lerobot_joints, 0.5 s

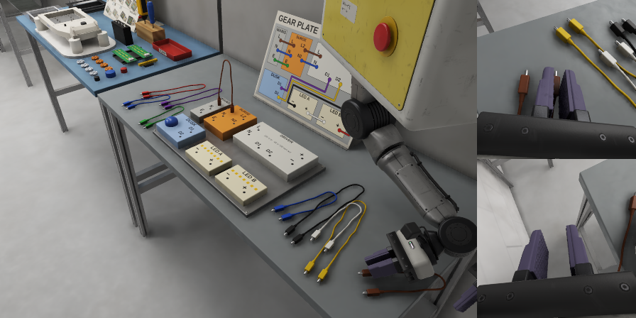R joints 18 48 -83 118 64 -94 61, 90 -221 112, -68 -14 -72, -21 98 0, 26. L joints 7 2 -79 75 65 -100 64, 14 -54 39, -87 12 -47, 15 99 -2, 11. Torso joints 605. Base. Camera -354 -472 714, 15 77 -62, 98 -20 -1
{"right_j1.pos": 18.2, "right_j2.pos": 47.9, "right_j3.pos": -82.8, "right_j4.pos": 118.5, "right_j5.pos": 63.8, "right_j6.pos": -94.4, "right_j7.pos": 61.2, "right_grip.pos": 27, "left_j1.pos": 7.3, "left_j2.pos": 2.5, "left_j3.pos": -79.4, "left_j4.pos": 74.7, "left_j5.pos": 64.7, "left_j6.pos": -99.8, "left_j7.pos": 64.3, "left_grip.pos": 12, "t1.pos": 605.1, "forward.pos": 0.0, "left.pos": 0.0, "turn_left.pos": 0.0}

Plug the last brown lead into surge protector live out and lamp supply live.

{"right_j1.pos": 18.1, "right_j2.pos": 47.7, "right_j3.pos": -82.9, "right_j4.pos": 118.3, "right_j5.pos": 63.6, "right_j6.pos": -94.3, "right_j7.pos": 61.2, "right_grip.pos": 27, "left_j1.pos": 12.0, "left_j2.pos": 8.3, "left_j3.pos": -85.8, "left_j4.pos": 85.8, "left_j5.pos": 63.0, "left_j6.pos": -102.7, "left_j7.pos": 53.8, "left_grip.pos": 0, "t1.pos": 605.5, "forward.pos": 0.0, "left.pos": 0.0, "turn_left.pos": 0.0}
